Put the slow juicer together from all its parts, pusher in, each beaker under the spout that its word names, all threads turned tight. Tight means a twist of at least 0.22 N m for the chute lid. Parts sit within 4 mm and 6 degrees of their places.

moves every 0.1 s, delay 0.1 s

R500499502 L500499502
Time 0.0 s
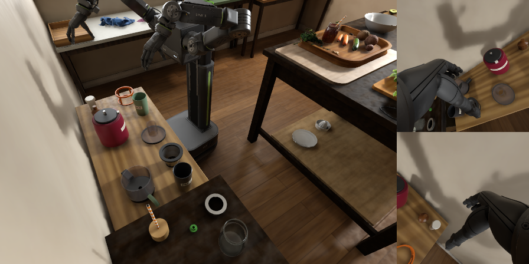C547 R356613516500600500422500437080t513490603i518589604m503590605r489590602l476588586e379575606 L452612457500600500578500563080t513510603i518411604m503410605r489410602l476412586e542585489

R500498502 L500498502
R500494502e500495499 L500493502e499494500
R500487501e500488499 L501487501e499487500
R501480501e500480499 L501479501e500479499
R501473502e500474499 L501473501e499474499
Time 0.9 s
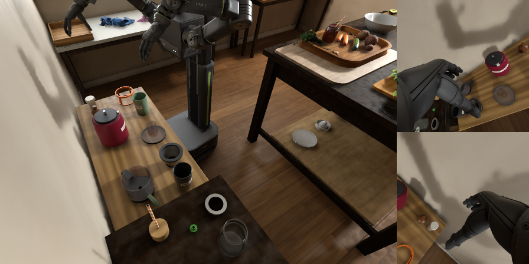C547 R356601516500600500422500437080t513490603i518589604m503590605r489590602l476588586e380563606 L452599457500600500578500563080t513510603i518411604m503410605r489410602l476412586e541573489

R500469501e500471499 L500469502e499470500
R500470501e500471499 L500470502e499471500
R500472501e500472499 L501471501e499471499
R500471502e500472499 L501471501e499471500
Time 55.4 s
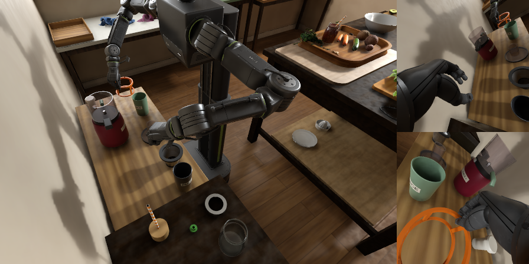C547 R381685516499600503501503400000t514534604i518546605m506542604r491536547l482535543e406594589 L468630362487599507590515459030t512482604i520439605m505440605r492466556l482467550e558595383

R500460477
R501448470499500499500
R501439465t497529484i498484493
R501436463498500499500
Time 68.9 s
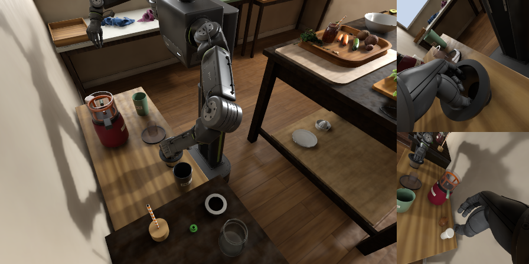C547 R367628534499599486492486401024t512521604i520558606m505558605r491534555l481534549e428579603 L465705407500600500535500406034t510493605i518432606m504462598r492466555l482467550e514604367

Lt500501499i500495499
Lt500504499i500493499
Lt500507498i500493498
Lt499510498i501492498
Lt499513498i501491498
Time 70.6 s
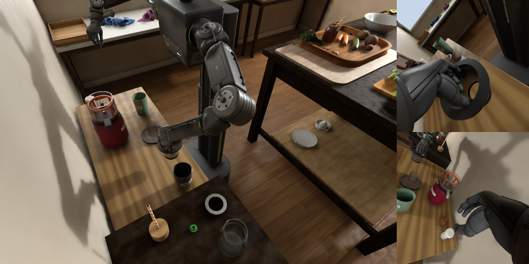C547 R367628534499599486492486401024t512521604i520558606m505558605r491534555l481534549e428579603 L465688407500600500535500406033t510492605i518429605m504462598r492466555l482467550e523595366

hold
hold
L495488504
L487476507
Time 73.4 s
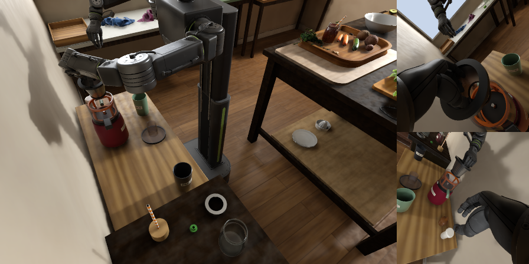C547 R366629534499599486492486401024t512521604i520558606m505558605r491534555l481534549e428579603 L383636450497599511534512407033t510492605i518429605m504462598r492466555l482467550e454585387

L502543499
L502538499
L502526500500500501500
L502514500
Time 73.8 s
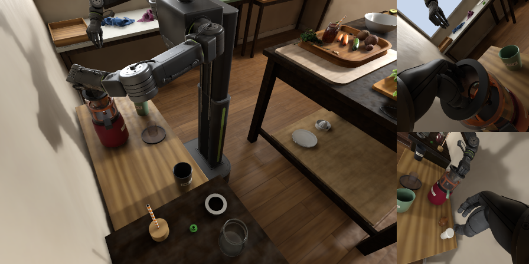C547 R367628534499599486492486401024t512521604i520558606m505558605r491534555l481534549e428579603 L383650449496599511535512407033t510492605i518429605m504462598r492466555l482467550e454593388

hold
hold
hold
hold
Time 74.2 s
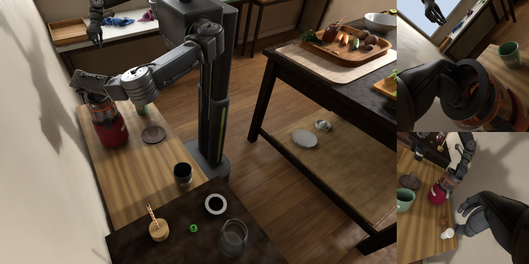C547 R366628534499599486492486401024t512521604i520558606m505558605r491534555l481534549e428579603 L383652449496599511534512407033t510492605i518429605m504462598r492466555l482467550e454594388

hold
L502498499
Le498496501
hold
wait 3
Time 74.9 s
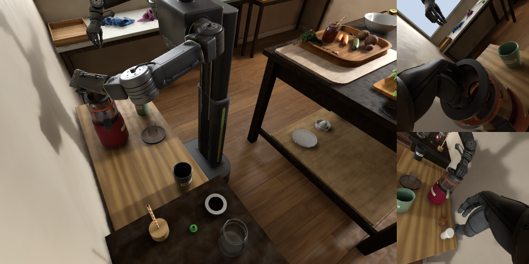C547 R366628534499599486492486401024t512521604i520558606m505558605r491534555l481534549e428579603 L383652449496599511534512407033t510492605i518429605m504462598r492466555l482467550e454593388

L501502499
L501505498499500500500
L501508498
L501508499
L501507499
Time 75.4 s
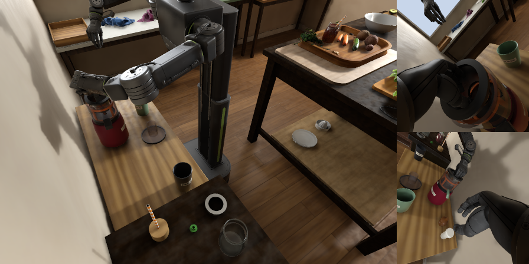C547 R366628534499599486492486401024t512521604i520558606m505558605r491534555l481534549e428579603 L383654449496599511534512407033t510492605i518429605m504462598r492466555l482467550e454594388

L502505499
L503503497
L504503496
L503503496
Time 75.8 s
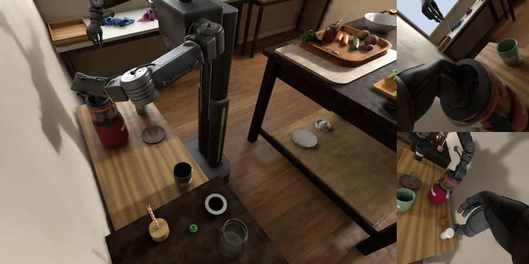C547 R366628534499599486492486401024t512521604i520558606m505558605r491534555l481534549e428579603 L383656448496599511534511407033t510492605i518429605m504462598r492466555l482467550e454595388

L502504497
L502505499
L502506500
L501507500496500499500
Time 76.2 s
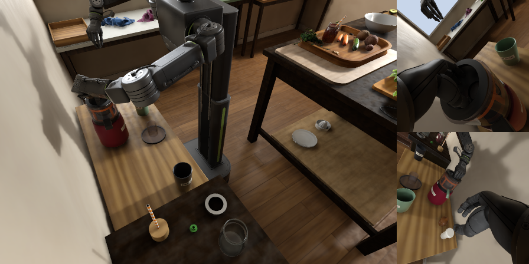C547 R366628534499599486492486401024t512521604i520558606m505558605r491534555l481534549e428579603 L383657448496599511534511407033t510492605i518429605m504462598r492466555l482467550e454596388

L501506501493500498500
L501505501491500497500
L501503501491500497500
L501502501
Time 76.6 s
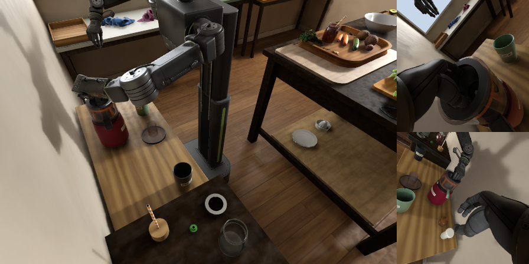C547 R366628534499599486492486401024t512521604i520558606m505558605r491534555l481534549e428579603 L383660448498600504535504406033t510492605i518429605m504462598r492466555l482467550e452594391

L501500500496500499500
hold
hold
hold
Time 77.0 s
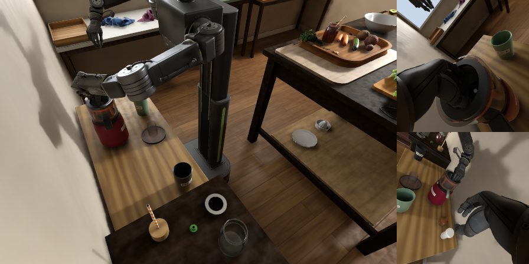C547 R366628534499599486492486401024t512521604i520558606m505558605r491534555l481534549e428579603 L383660448499600499535499406033t510492605i518429605m504462598r492466555l482467550e451593392

Lt501499499i499506500
Lt502492499i499510500
hold
L502500500
hold
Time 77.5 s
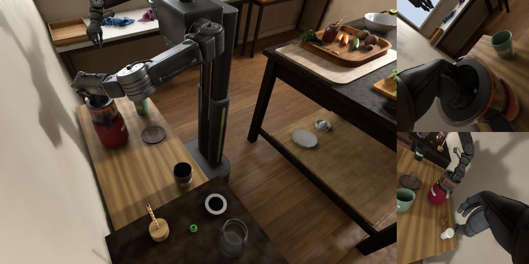C547 R367628534499599486492486401024t512521604i520558606m505558605r491534555l481534549e428579603 L383660448499600499535499406022t511485604i517438605m504462598r492466555l482467550e451593392

hold
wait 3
R499508492t500495500i499505500m500506500 L501488500
R496517484501501500500t500493500i499507500m500507500 L502475499e500483497
R491530474502501500500 L507463494500499500500e506475490
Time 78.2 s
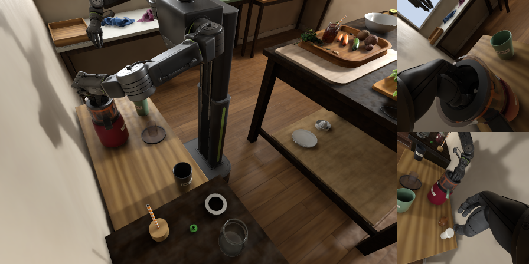C547 R366629533499599486492486401029t512519604i520560606m505560605r491534555l481534549e426580602 L383659448499600499535499406020t512484604i517439605m504462598r492466555l482467550e451591391

R488539467503502500500 L513458487501497500500e514470482
R486546461504502500500 L526460475501494500500
R486550458504503500500 L537465464502492500500
R485550456504503501500 L546469456502490500500
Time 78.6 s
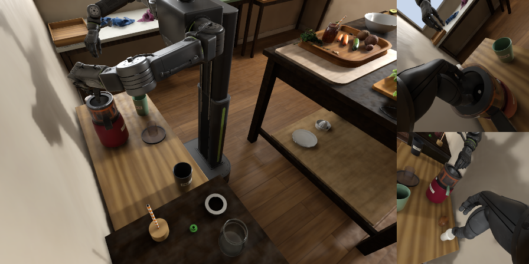C547 R362642523500599489490489401038t512514604i520565606m505565605r491534555l481534549e415583596 L387647443499600500538500408020t512484604i517439605m504462598r492466555l482467550e458582383

R486551455504503501500 L551471452502489500500e561480460
R485552455504502501500 L552472452502489501500e566481464
R485552456504502500500 L552472452502489501500e567484470
R484553456504503500500 L551474452502489500500e570488475
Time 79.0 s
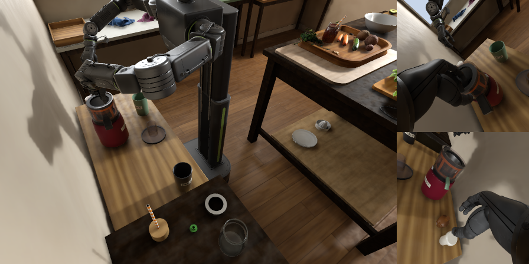C547 R356658509500600494487494401038t512514604i520565606m505565605r491534555l481534549e401590585 L402637428498600501549502413020t512484604i517439605m504462598r492466555l482467550e478576370

R484552457504503501500 L551474452502489500500
R485550458504503501500 L552476451502489500500
R486547461503502501500e476525451 L553477450502489501500
R490541471503502501500 L554481449502488501500
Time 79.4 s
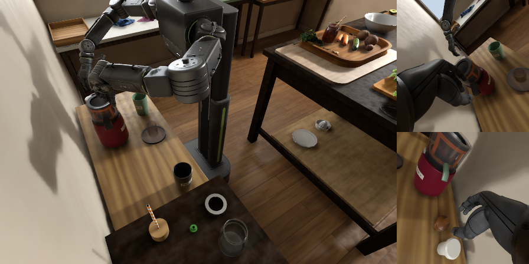C547 R351675496501600498485498401038t512514604i520565606m505565605r491534555l481534549e391598570 L417629413496600503559505419020t512484604i517439605m504462598r492466555l482467550e502574364

R494535482 L554484449502487501500
R498523492 L554489449502486501500
L554492449502486501500
L555496449502485501500
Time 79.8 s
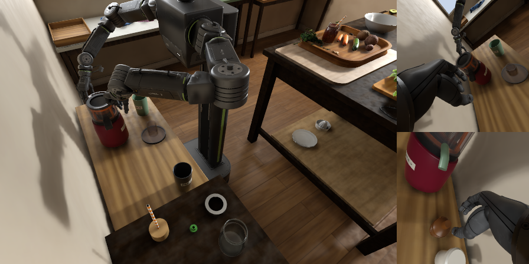C547 R348685490500600500484500401038t512514604i520565606m505565605r491534555l481534549e389603563 L433625397493600505569508429020t512484604i517439605m504462598r492466555l482467550e526578366

L555500449502485501500
L555504448501484501500
L554507448501484501500e552517528
L553509449501484501500e545517528
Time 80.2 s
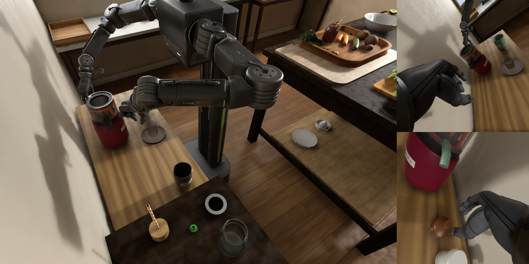C547 R348686490500600500483500401038t512514604i520565606m505565605r491534555l481534549e389603563 L449624380491599506580511441020t512484604i517439605m504462598r492466555l482467550e546583373

L551509453501485502500e539516527
L544509460501487502500e530513523
L536508468501489501500
L523505479
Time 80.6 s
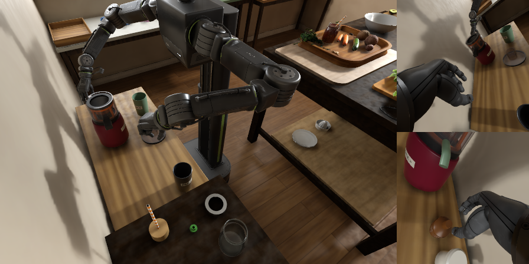C547 R348686490500600500483500401038t512514604i520565606m505565605r491534555l481534549e389603563 L464627366487599506588514455020t512484604i517439605m504462598r492466555l482467550e557588381

R500500500
hold
hold
hold
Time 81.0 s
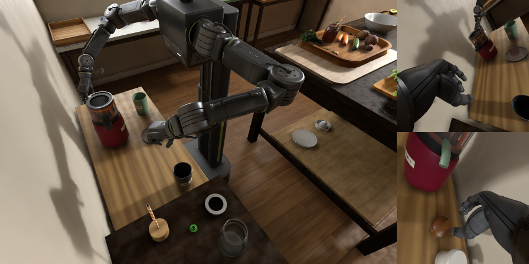C547 R348686490500600500483500401038t512514604i520565606m505565605r491534555l481534549e389603563 L468628361487599506590514459020t512484604i517439605m504462598r492466555l482467550e558588382

hold
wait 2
L500500502
hold
hold
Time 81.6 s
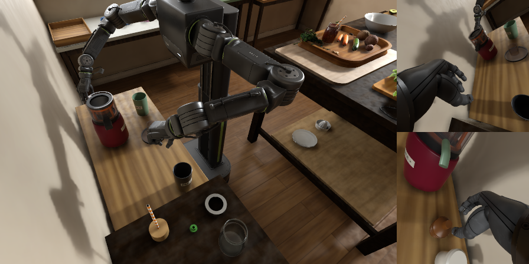C547 R348686490500600500483500401038t512514604i520565606m505565605r491534555l481534549e389603563 L468628361487599506590514459020t512484604i517439605m504462598r492466555l482467550e558588382

hold
hold
R501510501 L501499501
R501520501
R501531500
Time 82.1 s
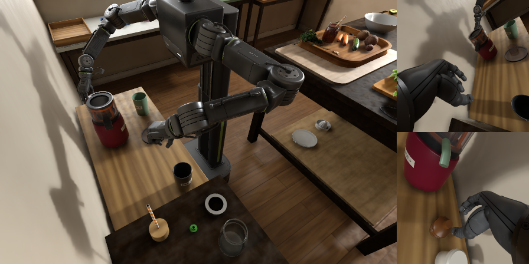C547 R348688490500600500483500401038t512514604i520565606m505565605r491534555l481534549e389605562 L468628362487599506590514459020t512484604i517439605m504462598r492466555l482467550e558588382

R500534500499500500500
R500533501
R501528501
R501519501500500500500
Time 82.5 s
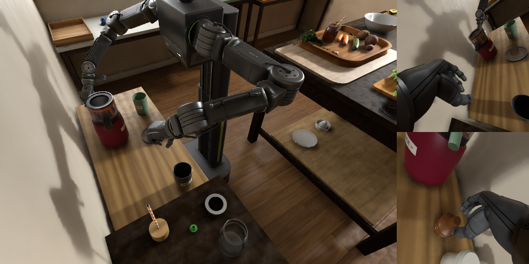C547 R348699490500600499483499401038t512514604i520565606m505565605r491534555l481534549e390612558 L468628362487599506590514459020t512484604i517439605m504462598r492466555l482467550e558588382

hold
hold
hold
hold
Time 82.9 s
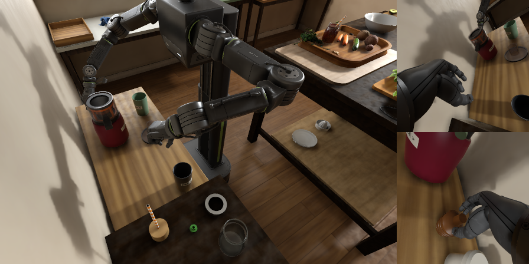C547 R348701490500600500484500401038t512514604i520565606m505565605r491534555l481534549e390614557 L468628362487599506590514459020t512484604i517439605m504462598r492466555l482467550e558588382

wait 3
R500499501
hold
hold
Rt500506500i500494500m500495500l501499501
hold
Ri500494500m500495500
Rt500504500i500494500m500494500
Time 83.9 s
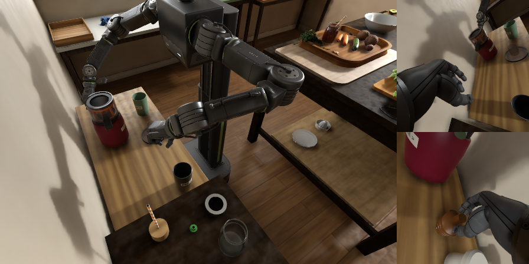C547 R348701490500600500483500401028t512519604i519559606m505560605r491534556l482533550e390614557 L468628362487599506590514459020t512484604i517439605m504462598r492466555l482467550e558588382

Rt500504500i500494500m500495500
Ri500494500m500494500
Rt500504500i500494500m500494500
Rt500504500i500494500m500494500
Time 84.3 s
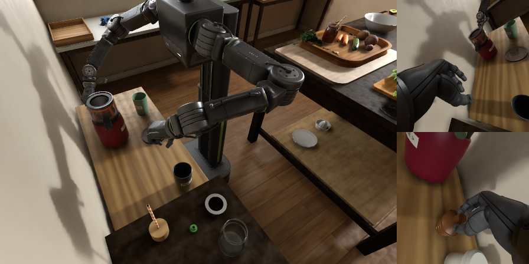C547 R348701490500600500484500401018t512522604i520553606m505553606r491534556l482533550e390614557 L468628362487599506590514459020t512484604i517439605m504462598r492466555l482467550e558588382

Rt500499500i500498500m500494500
Ri500499499
Rt501508498i499494498m500497498r500500499l500500499
Rt502516496i499492498m500496497r500500497l500500498
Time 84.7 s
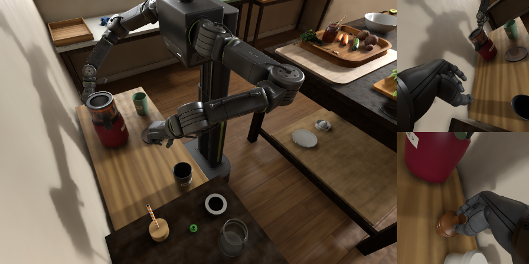C547 R348701490500600500484500401016t512521605i520551606m505549606r491534555l482533550e390614557 L468628361487599506590514459020t512484604i517439605m504462598r492466555l482467550e558588382

Ri499492498l501500498
Rl501500498
Rt501514496m499495498r500500498l501501498
Rr500500498
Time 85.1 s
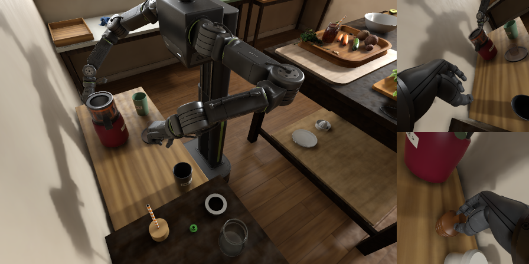C547 R348701490500600500483500401014t512523604i520550606m506550605r491534553l483533547e390614557 L468628362487599506590514459020t512484604i517439605m504462598r492466555l482467550e558588382

R501494501r500500498l500500498
R501485501
R500473501i498492497r500500498l500500498e495478510
R501462501
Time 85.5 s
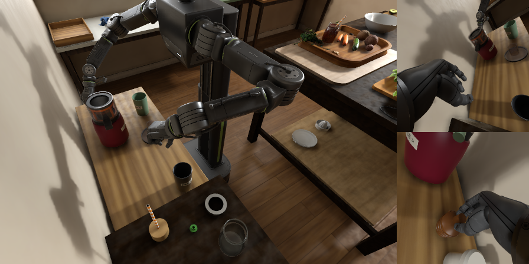C547 R348698490500600500484500401014t512524604i520550606m505550605r492534551l482533545e390612558 L468628362487599506590514459020t512484604i517439605m504462598r492466555l482467550e558588382

R501457501t503514496i498491497r500501498l500501498
R501459501t503516495i499490496m500494497r500501498
R501469501t503518495i499489496m500493497
R500481501t502519494i498489496l500501499
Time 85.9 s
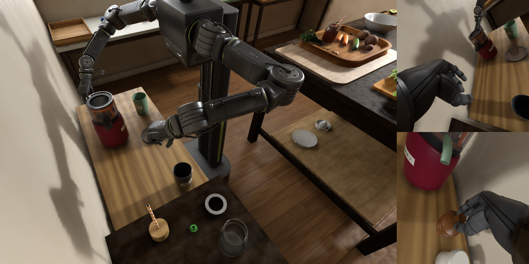C547 R348686490500600500483500401013t512524604i521550606m505550605r492535548l482534544e389603563 L468628362487599506590514459020t512484604i517439605m504462598r492466555l482467550e558588382

Rr500501499
hold
hold
hold
R504488497500499500500
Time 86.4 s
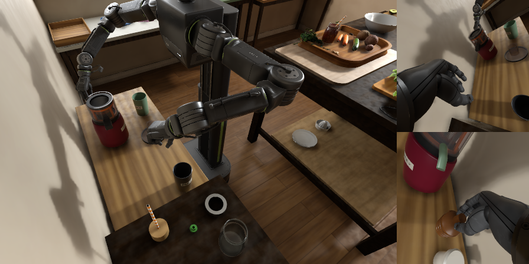C547 R348684490500600500484500401013t512524604i520550606m505550605r492536547l482535543e389602564 L468628362487599506590514459020t512484604i517439605m504462598r492466555l482467550e558588382

R508475493
R512458488500498500500
R515447485499498500500
R517439482499498500500e499472509
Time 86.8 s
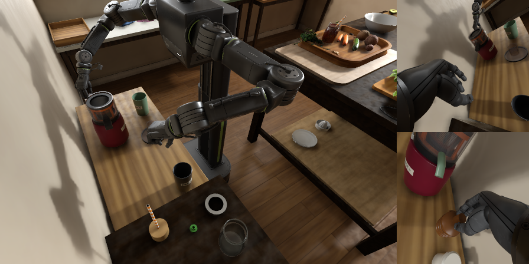C547 R350676487500600500485500401013t512524604i520550606m505550605r492536547l482535543e389597566 L468628362487599506590514459020t512484604i517439605m504462598r492466555l482467550e558588382

R518435481499498500500e498473505
R519433480500497500500e498471504
R519432480500497499500
R519432480500497499500
